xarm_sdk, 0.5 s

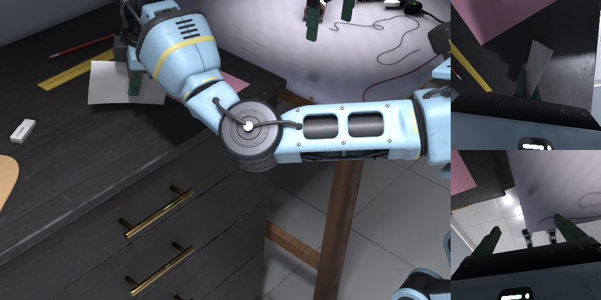R 497 44 159, 0 0 -100, 0 -100 0, 110. L 682 412 92, 24 1 -97, -81 56 -20, 2. Camera -150 1082 780, 52 -59 -62, -74 -68 2
right.set_servo_cartesian([497.0, 44.2, 158.9, -180.0, 0.1, -0.1])
right.set_gripper_position(850)
left.set_servo_cartesian([681.9, 412.2, 92.5, -168.5, 8.2, -123.1])
left.set_gripper_position(14)

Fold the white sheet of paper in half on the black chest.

right.set_servo_cartesian([496.7, 44.6, 159.2, -180.0, 0.1, -0.1])
left.set_servo_cartesian([659.0, 451.8, 112.7, -165.4, 45.3, -158.7])
left.set_gripper_position(37)
